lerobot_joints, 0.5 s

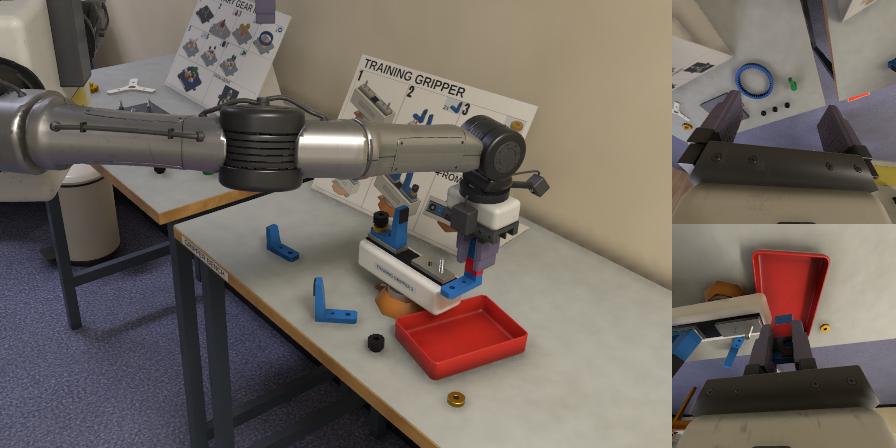R joints 93 20 -109 47 -76 80 -11, 706 -228 152, 0 0 -100, 58 -81 0, 21. L joints -8 112 17 113 113 -89 28, 392 453 340, 0 0 -100, 0 -100 0, 94. Torso joints 356. Base. Camera 432 -1179 745, 6 87 -49, 100 -6 2
{"right_j1.pos": 93.4, "right_j2.pos": 20.1, "right_j3.pos": -108.6, "right_j4.pos": 46.7, "right_j5.pos": -75.6, "right_j6.pos": 79.7, "right_j7.pos": -10.7, "right_grip.pos": 22, "left_j1.pos": -8.0, "left_j2.pos": 111.7, "left_j3.pos": 17.3, "left_j4.pos": 113.0, "left_j5.pos": 113.1, "left_j6.pos": -89.2, "left_j7.pos": 27.8, "left_grip.pos": 100, "t1.pos": 356.2, "forward.pos": 0.0, "left.pos": 0.0, "turn_left.pos": 0.0}

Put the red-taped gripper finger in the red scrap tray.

{"right_j1.pos": 87.7, "right_j2.pos": 16.1, "right_j3.pos": -108.9, "right_j4.pos": 34.6, "right_j5.pos": -74.9, "right_j6.pos": 77.3, "right_j7.pos": 0.4, "right_grip.pos": 11, "left_j1.pos": -8.0, "left_j2.pos": 111.7, "left_j3.pos": 17.3, "left_j4.pos": 113.0, "left_j5.pos": 113.1, "left_j6.pos": -89.2, "left_j7.pos": 27.7, "left_grip.pos": 100, "t1.pos": 356.3, "forward.pos": 0.1, "left.pos": 0.0, "turn_left.pos": 0.0}
